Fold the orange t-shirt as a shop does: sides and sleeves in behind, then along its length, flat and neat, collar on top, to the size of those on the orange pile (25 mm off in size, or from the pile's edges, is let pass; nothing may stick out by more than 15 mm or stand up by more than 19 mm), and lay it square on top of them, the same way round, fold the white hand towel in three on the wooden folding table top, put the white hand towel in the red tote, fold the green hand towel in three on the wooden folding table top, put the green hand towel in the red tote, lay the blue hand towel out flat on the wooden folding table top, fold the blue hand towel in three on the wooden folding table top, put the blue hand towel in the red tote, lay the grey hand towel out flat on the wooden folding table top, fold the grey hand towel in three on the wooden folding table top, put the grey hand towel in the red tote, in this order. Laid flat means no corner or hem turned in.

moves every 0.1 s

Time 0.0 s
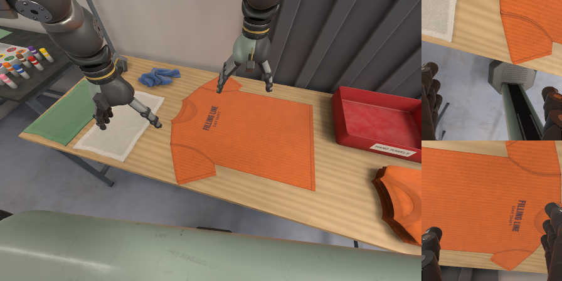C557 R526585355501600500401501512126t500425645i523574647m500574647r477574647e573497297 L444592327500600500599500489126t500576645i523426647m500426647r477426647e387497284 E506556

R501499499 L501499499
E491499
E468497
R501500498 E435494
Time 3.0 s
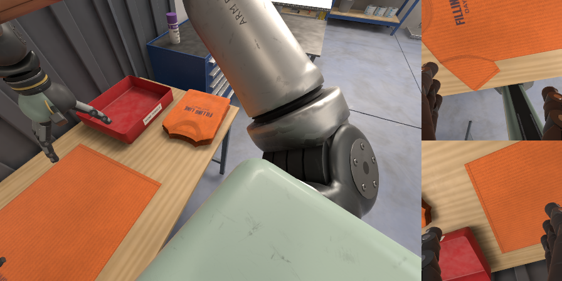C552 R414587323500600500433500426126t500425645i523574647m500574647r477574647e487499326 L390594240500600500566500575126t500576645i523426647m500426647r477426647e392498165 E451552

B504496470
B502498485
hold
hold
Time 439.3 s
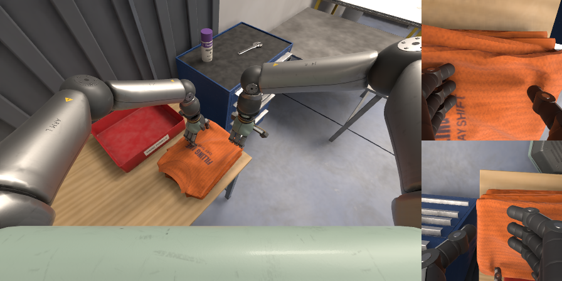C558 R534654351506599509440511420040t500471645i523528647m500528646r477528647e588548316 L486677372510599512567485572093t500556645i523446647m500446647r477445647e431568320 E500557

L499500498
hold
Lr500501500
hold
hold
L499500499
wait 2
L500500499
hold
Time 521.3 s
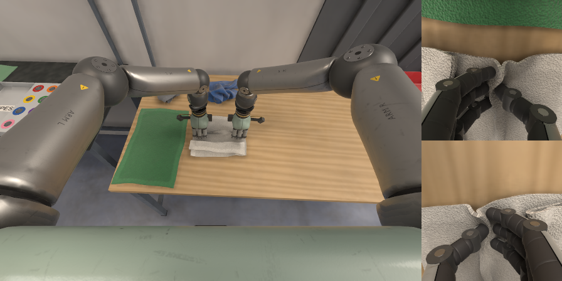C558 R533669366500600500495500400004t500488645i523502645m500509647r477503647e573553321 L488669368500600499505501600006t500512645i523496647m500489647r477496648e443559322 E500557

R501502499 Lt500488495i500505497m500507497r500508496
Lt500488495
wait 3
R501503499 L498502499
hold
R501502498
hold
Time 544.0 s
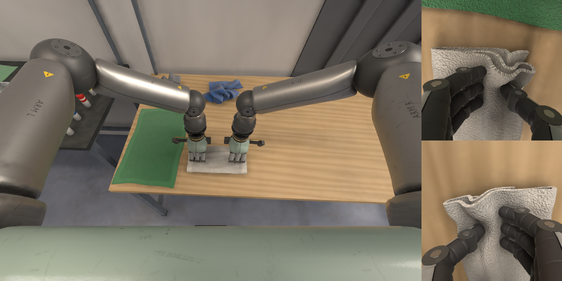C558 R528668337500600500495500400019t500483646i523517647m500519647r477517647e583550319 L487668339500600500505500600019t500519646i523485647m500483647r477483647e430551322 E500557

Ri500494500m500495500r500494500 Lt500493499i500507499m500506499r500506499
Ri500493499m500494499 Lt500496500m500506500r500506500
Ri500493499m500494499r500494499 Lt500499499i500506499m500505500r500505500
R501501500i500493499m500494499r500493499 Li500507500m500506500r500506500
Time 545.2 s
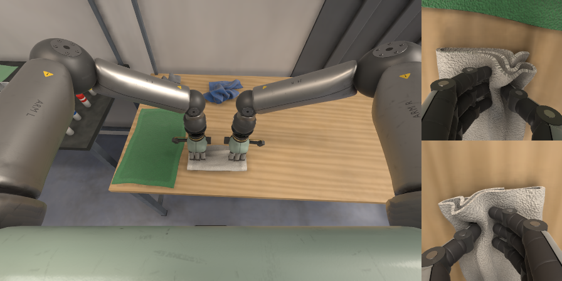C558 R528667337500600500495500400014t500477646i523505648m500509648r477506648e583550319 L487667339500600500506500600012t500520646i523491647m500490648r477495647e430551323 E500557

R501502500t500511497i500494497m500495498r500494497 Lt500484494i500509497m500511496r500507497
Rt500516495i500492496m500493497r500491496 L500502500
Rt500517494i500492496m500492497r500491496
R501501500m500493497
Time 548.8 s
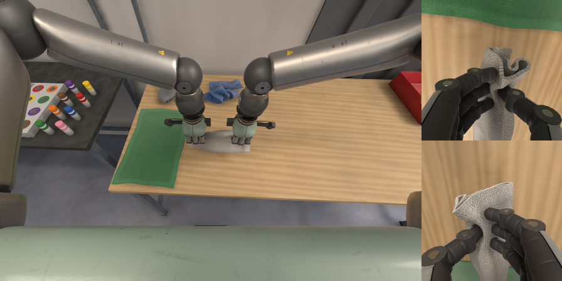C558 R528637340501599517495517402008t500481645i523500645m500507646r477503647e590529313 L487637342501599517505483598006t500516645i523498645m500492647r477497646e423528318 E500557

R500465504506501500500 L499465504506500500500t500488495
R500467504506501500500 L499467504506499500500
R500469503505500500500 L500470503506499500500
R501473502504500499500e500482493 L500473502505500500500e498482493
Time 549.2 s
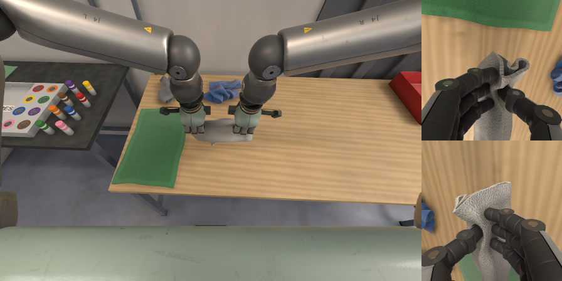C558 R528620342501596526495526404008t500481645i523500645m500507646r477503647e592521310 L487620344502596527504473596006t500516645i523498645m500492647r477498646e421520315 E500557

R500477502504500499500 L499478502503500500500
R500487501 L499487501
hold
R500500500
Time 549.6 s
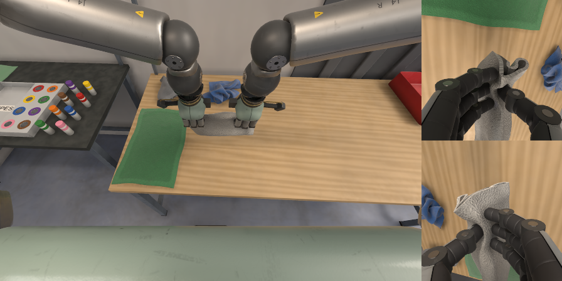C558 R528614343502596530495530405008t500481645i523500645m500507646r477503647e592516309 L487614345502596529504471595006t500516645i523498645m500493647r477498646e420516314 E500557

R500500499
hold
hold
hold
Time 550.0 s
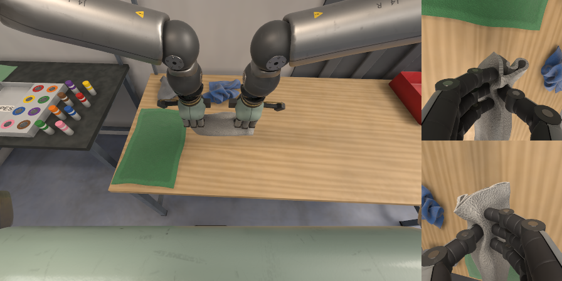C558 R528614343502596529495529405008t500481645i523500645m500507646r477503647e592516308 L487614345502596529504471596006t500516645i523498645m500493647r477498646e420516313 E500557

hold
hold
hold
hold
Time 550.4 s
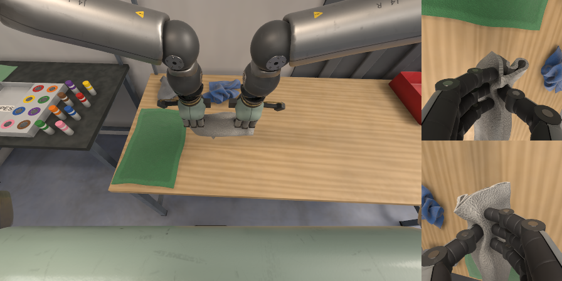C558 R528614343502596529495529405008t500481645i523500645m500507646r477503647e592516308 L487615345502596529504471596006t500516645i523498645m500493647r477498646e420516313 E500557

hold
hold
hold
hold
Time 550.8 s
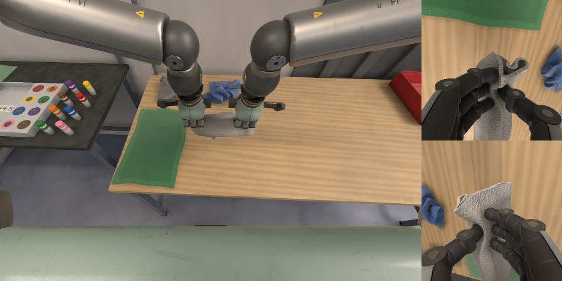C558 R528614343502596529495529405008t500481645i523500645m500507646r477503647e592516308 L487615345502596529504471596006t500516645i523498645m500493647r477498646e420516313 E500557

hold
hold
hold
hold
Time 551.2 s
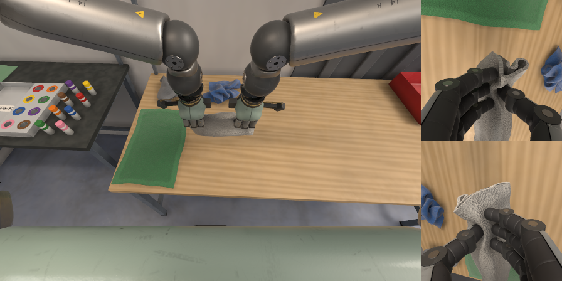C558 R528614343502596529495529405008t500481645i523500645m500507646r477503647e592516308 L487615345502596529504471596006t500516645i523498645m500493647r477498646e420516313 E500557

hold
hold
hold
hold
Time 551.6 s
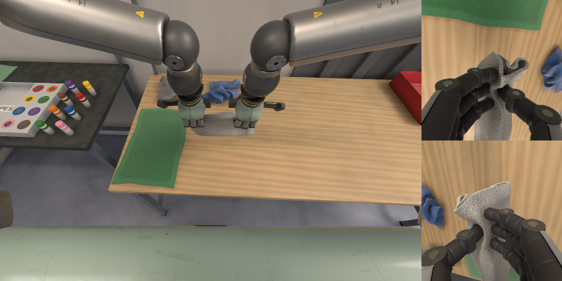C558 R528614343502596529495529405008t500481645i523500645m500507646r477503647e592516308 L487615345502596529504471596006t500516645i523498645m500493647r477498646e420516313 E500557

hold
hold
hold
hold
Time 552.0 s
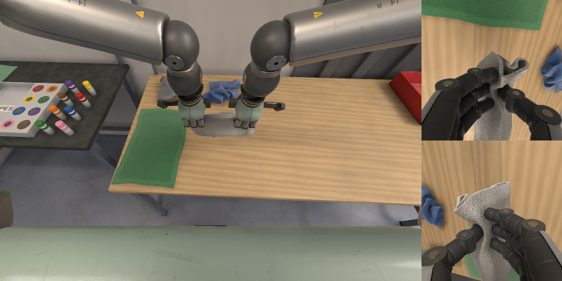C558 R528614343502596529495529405008t500481645i523500645m500507646r477503647e592516308 L487615345502596529504471596006t500516645i523498645m500493647r477498646e420516313 E500557

hold
hold
hold
hold
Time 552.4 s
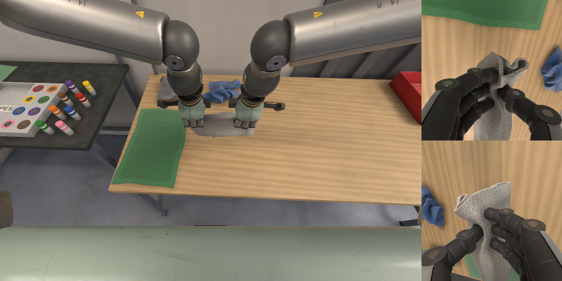C558 R528614343502596529495529405008t500481645i523500645m500507646r477503647e592516308 L487615345502596529504471596006t500516645i523498645m500493647r477498646e420516313 E500557

hold
hold
hold
R500504504499500501500 L500504504499500500500
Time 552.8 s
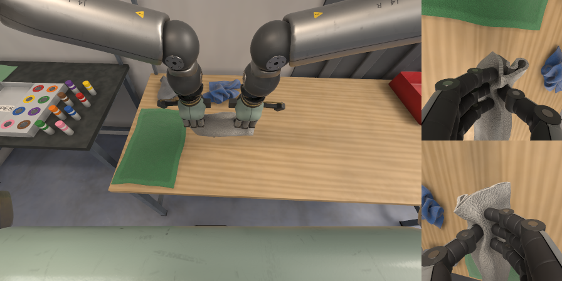C558 R528614343502596529495529405008t500481645i523500645m500507646r477503647e592516308 L487615345502596529504471596006t500516645i523498645m500493647r477498646e420516313 E500557

R500510509497500501500 L501510509497500500500
R501515513495500500500 L501515513495500500500
R500517515494500500500 L501517516494500500500
R500518517493500501500 L501518517494501500500
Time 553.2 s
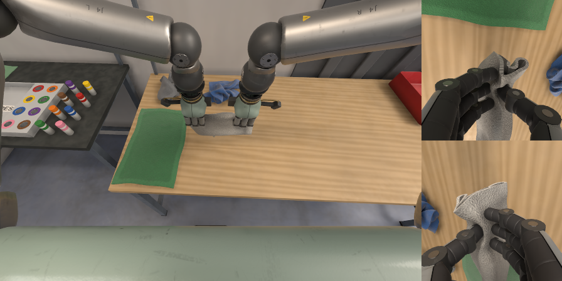C558 R528621349501597523495523403008t500481645i523500645m500507646r477503647e591521311 L488621351501597522504478597006t500516644i523498645m500492647r477498646e422521316 E500557

R501519517493500501500 L501519516494501500500
R501520514494500501500 L502519514494500501500
R500520510494500500500 L502520511494500501500
R501519503495500500500 L503520504495500500500
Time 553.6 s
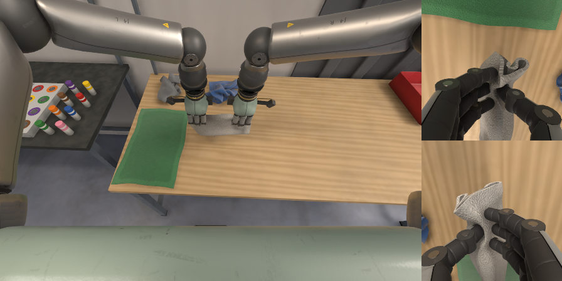C558 R529630355500599512495512401008t500482645i523500645m500508647r477502647e587527314 L489630357500599513505487599006t500515644i523498645m500492647r477498646e427527319 E500557

R502519496 L503519496
R503516488 L503516487
R504515481e506506499 L504515481501500500500e503507502
R505513477502500500500 L505513477502500500500
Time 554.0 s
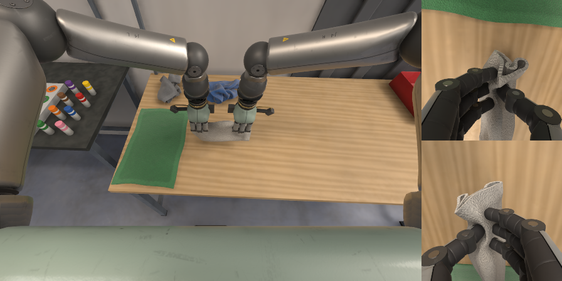C558 R530638351500599510495510401008t500482644i523500645m500508647r477502646e588531314 L490638353501599511505489599006t500515644i523498645m500492648r477498646e429532320 E500557

R506511476503500500500 L506511475502500500500
R506510474 L506510474502500500500
R506509474502500500500 L506509474502500500500
R506509474502500500500 L506509474502500499500
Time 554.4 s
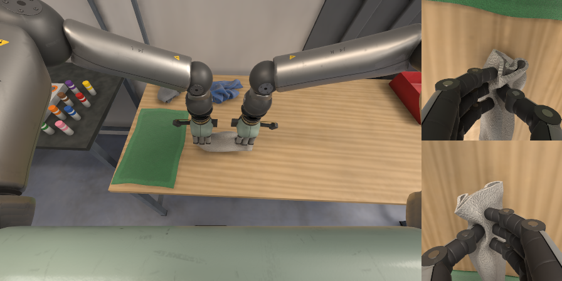C558 R533642340500599514495514401008t500482644i523500645m500508647r477502646e593534313 L493642343500599514505486599006t500515644i523498645m500492647r477498646e430534320 E500557

R506509474502500500500 L506509473502500499500
R506509474502500500500 L506509474502500500500
R507509474502500500500e505505498 L506509474502500500500
R507509475502500500500 L505509475502500500500
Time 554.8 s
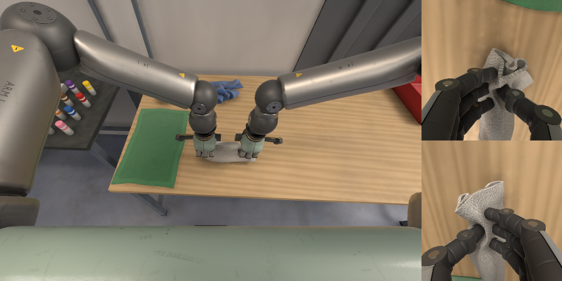C558 R535647330500599517495517402008t500482644i523500645m500508647r477502646e597536312 L496647332501599517505483598006t500515644i523498645m500492647r477498646e432537321 E500557

R505508477502500500500 L504508477502500500500e513504501
R504507479502500499500 L504507479502500500500e513503501
R503505483 L504505483e510504501
R502502490501500500500 L501503490e504505501
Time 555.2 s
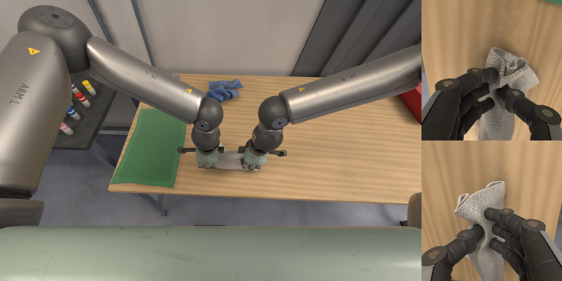C558 R537650321501598519495519402008t500482644i523500645m500507647r477502646e597538312 L498650324501598520505480598006t500515644i523498645m500492647r477498646e437539322 E500557

R500501496
hold
hold
hold
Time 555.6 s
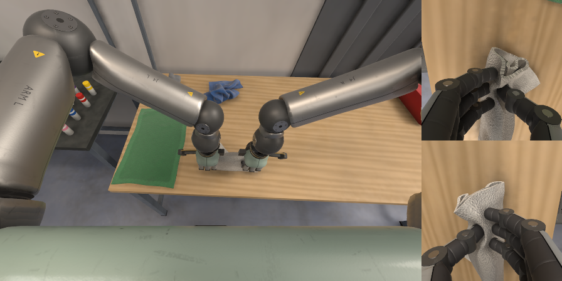C558 R538651320501598520495520402008t500482644i523500645m500507647r477502646e598539312 L498651323501598520505480598006t500515644i523498645m500492647r477498646e437540322 E500557

L500499499501500500500
hold
hold
hold
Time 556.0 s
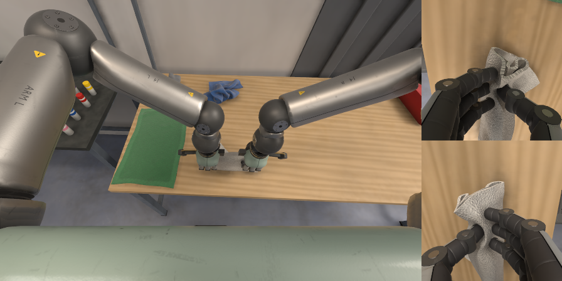C558 R538651320501598520495520402008t500482644i523500645m500507647r477502646e598539312 L498651323501598520505480598006t500515644i523498645m500492647r477498646e438540322 E500557

R503503503502501500500 L502500500
R507507508503501500500 L506500502502500500500
R509509510505500499500 L509501504503500500500
R511510511507500499500e510515496 L511501505503499500500
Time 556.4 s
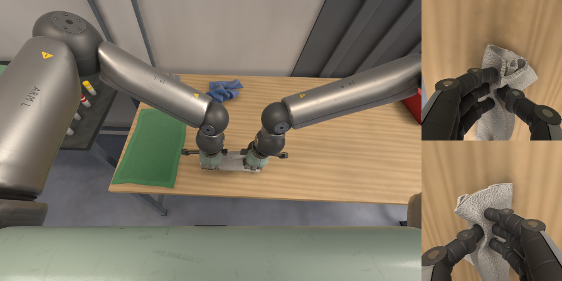C558 R541654324501597525495525403008t500482644i523500645m500507647r477502646e600541311 L501651324501597523505477597006t500515644i523498645m500492647r477498646e440540322 E500557

R512512513506500500500e517520492 L513502505503499500500
R514512514505500500500e518517491 L514502506504500499500
R514511514505500499500e513513492 L515502506504500499500
R515511512504500499500 L516502506503500500500
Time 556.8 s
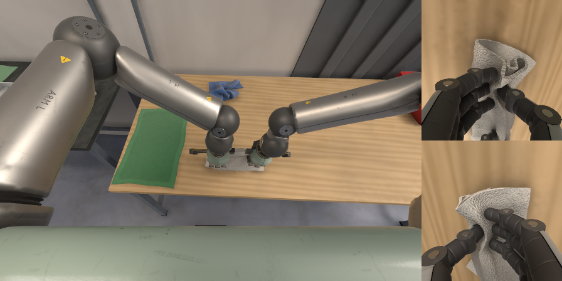C558 R546659330502595531495531405008t500482644i523500645m500507647r477502646e606549308 L507653327501596527505473596006t500516644i523498645m500492647r477498646e447542322 E500557

R516509510503500500500e519511488 L517502505503500500500
R517507508e521514484 L518501504
R520505505502501500500 L520500502
R522503502 L521500501501500500500
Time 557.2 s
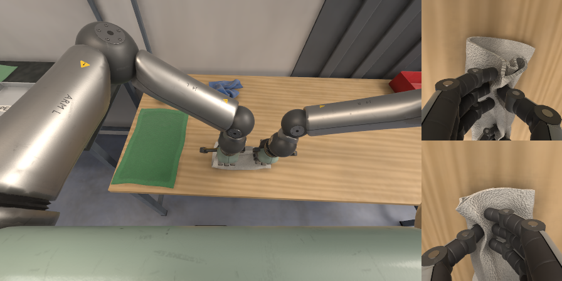C558 R555663334502594534494534406008t500482645i523500645m500507647r477502646e614553301 L516653330501595530505470595006t500516644i523498645m500492647r477498646e455544321 E500557

R522500500 L522500499
R523499498e522504478 L523500498
R524499497e523508474 L523500498
R524499497 L523500498
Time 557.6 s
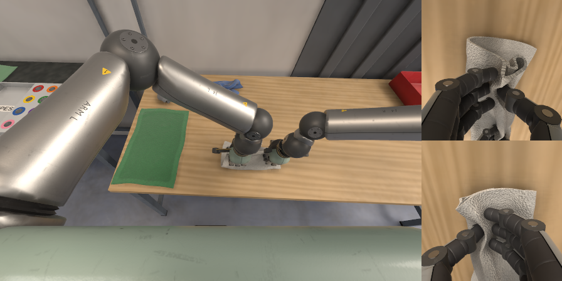C558 R565663334502594534494534406008t500482644i523500645m500507647r477502646e624554292 L527654329501595530505470595006t500516644i523498645m500492647r477498646e464546319 E500557

R522499498 L522500498
R521499498 L520500498
R518499498 L517499498
R514499498 L513499498
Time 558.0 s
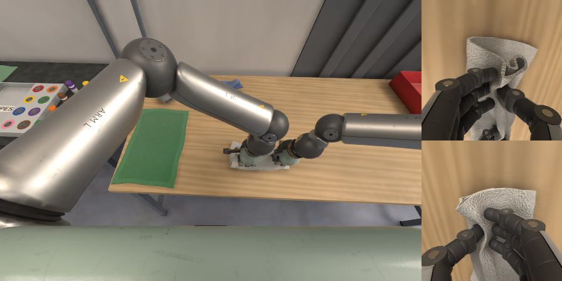C558 R574663333502594534494535406008t500482644i523500645m500507647r477502646e630554283 L536654329501595530505470595006t500516644i523498645m500492647r477499646e472548317 E500557

R508499499 L507499498
L501499499
hold
hold
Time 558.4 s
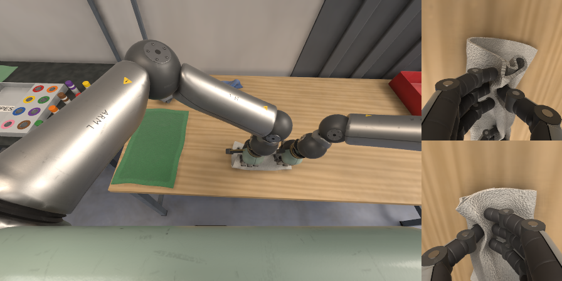C558 R575663333502594534494534406008t500482644i523500645m500507647r477502646e632554281 L537654329501595530505470595006t500516644i523498645m500492647r477499646e474548316 E500557

hold
hold
R500499501501500500500 L499501503501500499500
R500499503503500499500 L499504507503500499500e498508501
R500498505505500499500 L499505510504500500500e498513501
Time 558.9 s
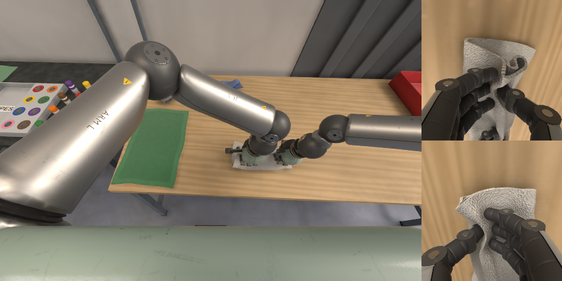C558 R575663334502593536495536407008t500482644i523500645m500507647r477502646e632554281 L537655330502595531505469595006t500516644i523498645m500492647r477499646e473549316 E500557

R500498506506499500500 L499506510505500500500
R500499506506499500500 L498507512506500499500r500504498
R500499506506500499500 L499508512506500499500e498514500
R500500506 L499509512504500499500e495517501
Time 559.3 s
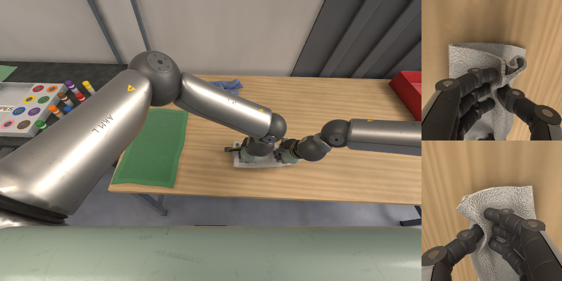C558 R576663337502590544496544410008t500482644i523500645m500507647r477501646e633555279 L537658336502592539505461592005t500516644i523498645m500493647r477499646e473554316 E500557

R500501507 L498510512e497514500
R499502506499500500500 L498509511501500500500e499513499
R499502505498500500500 L499508509e498514499
R500503503494500500500 L499506506496500500500e495514500
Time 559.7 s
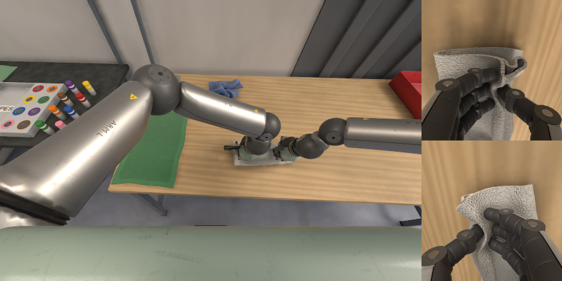C558 R576664340503590543496543410008t500482644i523500645m500507647r477501646e632556281 L537663341502591540504460591005t500516644i523498645m500493647r477499645e471560316 E500557

R499502501489500501500 L499504503490501500500e493510501
R499501501487500501500 L499503501488500500500
R500501500487500500500 L499502500488500500500
R499501499487500500500 L500501499488500500500
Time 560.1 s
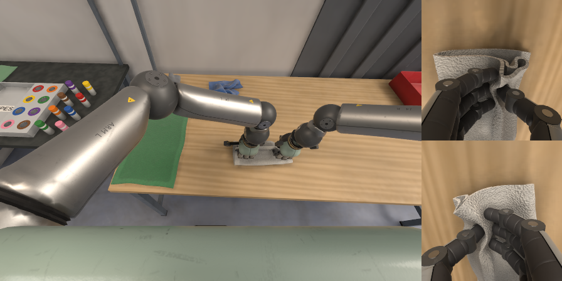C558 R576665340502596527495527404008t500482644i523500645m500508647r477501646e628554287 L537665342502597525505475597005t500515644i523498645m500492647r477499645e470563316 E500557

R499501499486500500500 L499502499488500501500
R500502499486500501500 L499502499488500501500
R500502499487500501500 L499502499488500500500
R499501499489500500500 L499502499490500500500
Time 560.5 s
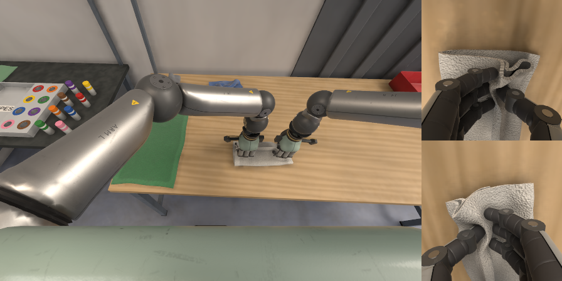C558 R577666340500600507495507400008t500483644i523500645m500508647r477501646e622553294 L537666342501600507505493600005t500515644i523498645m500492648r477499645e472564315 E500557

R499501499492500500500e487498513 L499502499493500500500e513500496
hold
L499500499499500500500
L499501498
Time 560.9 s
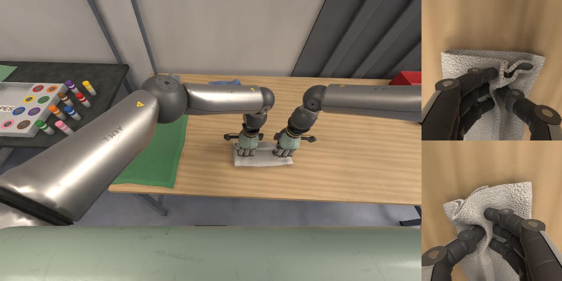C558 R576666340500600500495500400008t500483644i523500645m500508647r477502646e619552297 L537666342501600500505500600005t500515644i523498645m500492648r477499646e475564314 E500557

hold
hold
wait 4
R500502499
L499501499
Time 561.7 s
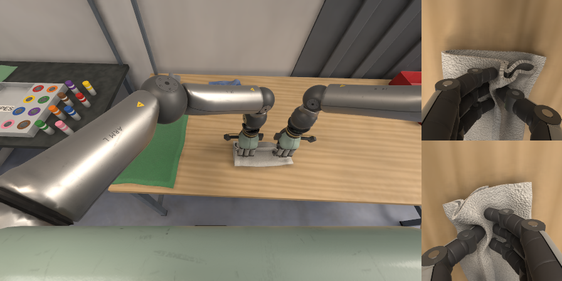C558 R576666340500600500495500400008t500483644i523500645m500508647r477502646e619552297 L537666342501600500505500600005t500515644i523498645m500492648r477499646e475564314 E500557

R500501498
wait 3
Rt500508497i500499499m500495497r500498498 Lt500492497i500499500m500507497r500500499
Rt500497500i500514502m500508500r500513501 Lt500504500i500486502m500493499r500486501
Rt500484501i500527502m500520500r500527501 Lt500518501i500475502m500481499r500473501
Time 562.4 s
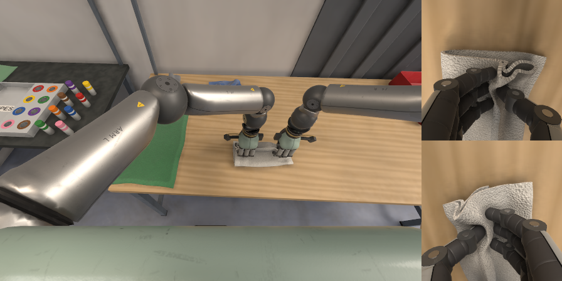C558 R576666340500600500495500400010t500483644i523503646m500511647r477505646e619552297 L537666342501600500505500600007t500515644i523495645m500490648r477495646e475564314 E500557

Rt500480501i500530501m500518500r500530500 Lt500522501i500471501m500475499r500469501
Rt500479501i500522500m500519499 Lt500522501i500474500m500475499r500474500
Rt500483500i500514499m500513499r500514499 Lt500518500i500479499m500480499r500481499
Rt500487500m500508500r500506500 Lt500513500i500484499m500486499r500487499
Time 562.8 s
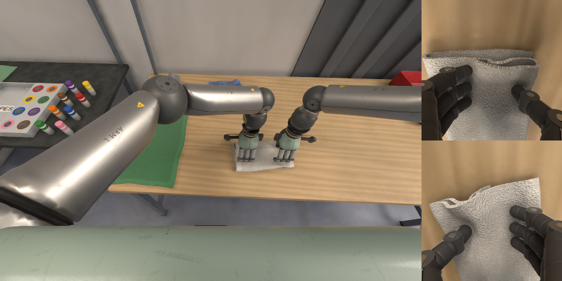C558 R577667340500600500495500400048t500465645i523531647m500530647r477532647e619552297 L537667342501600500505500600050t500535645i523467646m500467646r477467646e475564314 E500557

Ri500503500 Lt500510499m500491499r500491499
Rt500496500m500501500 Lt500503500i500496500m500496500r500496500
R499500499t500503500i500498500m500498500r500498500 L499500499t500492500i500506501m500505501r500505501
R499501499t500511499i500495499m500495499r500495499 L499501499t500485499i500510501m500510501r500510501
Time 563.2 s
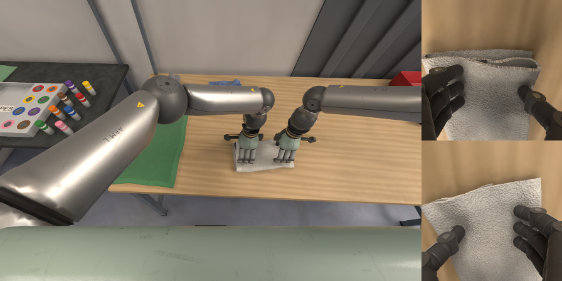C558 R576667340500600500495500400062t500456645i523535647m500535647r477535647e619553297 L537667342501600500505500600066t500542645i523458646m500458646r477458646e475564314 E500557

Rt500516499i500493499m500493499r500493499 Lt500483498i500511500m500510500r500510500
R499500499t500515498i500493499m500493499r500494499 Lt500487498i500508500m500508500r500508500
R499500499t500509499m500495500r500495500 Li500507500m500507500r500507500
R499501499t500504500i500496500m500496500r500496500 L498500499t500497500i500505500
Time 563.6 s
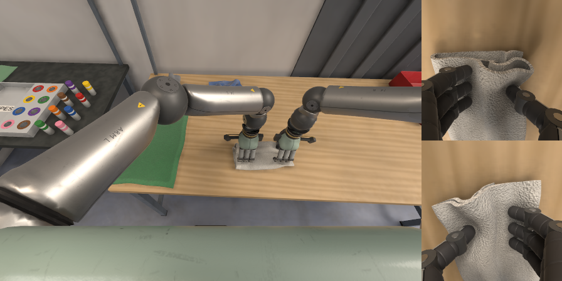C558 R576667340500600500495500400040t500470643i523528646m500528646r477529646e619553297 L537667342501600500505500600041t500526643i523468646m500468646r477468646e475564314 E500557

Rm500497500 L498501499i500504500m500504500r500504500
Rt500500501 Lt500500501
Rt500499501 Lt500501501
R499500499r500499501
R499501500i500499501 Lt500501501
